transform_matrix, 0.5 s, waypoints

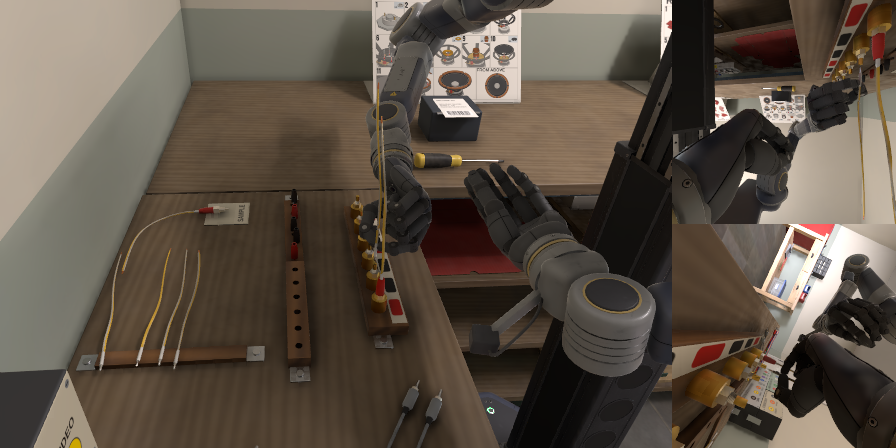R 318 11 88, 70 65 -31, -69 73 -2, 0, tips 18 37 106, 19 51 108, 7 43 67, -10 41 60, -22 40 54. L 204 33 196, 34 -82 46, 48 57 66, 0, tips 15 -41 123, 22 -51 126, 4 -50 125, -12 -51 122, -27 -53 109. Base. Camera 466 542 493, -14 -82 -56, -99 15 3
right matrix: -0.215 -0.685 0.696 0.318 -0.225 0.728 0.648 0.011 -0.950 -0.017 -0.311 0.088; gripper: 0.000; thumb: 0.018 0.037 0.106; index: 0.019 0.051 0.108; middle: 0.007 0.043 0.067; ring: -0.010 0.041 0.060; little: -0.022 0.040 0.054
left matrix: 0.809 0.482 0.337 0.204 0.001 0.572 -0.820 0.033 -0.588 0.664 0.463 0.196; gripper: 0.000; thumb: 0.015 -0.041 0.123; index: 0.022 -0.051 0.126; middle: 0.004 -0.050 0.125; ring: -0.012 -0.051 0.122; little: -0.027 -0.053 0.109
base: 0.000 0.000 0.000

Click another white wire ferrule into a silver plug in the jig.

right matrix: -0.216 -0.685 0.696 0.318 -0.225 0.728 0.647 0.011 -0.950 -0.016 -0.312 0.088; thumb: 0.018 0.039 0.105; index: 0.019 0.048 0.106; middle: 0.007 0.044 0.067; little: -0.021 0.041 0.055
left matrix: 0.809 0.482 0.337 0.204 0.000 0.573 -0.820 0.033 -0.588 0.663 0.463 0.196; thumb: 0.015 -0.044 0.123; index: 0.021 -0.048 0.125; middle: 0.005 -0.049 0.124
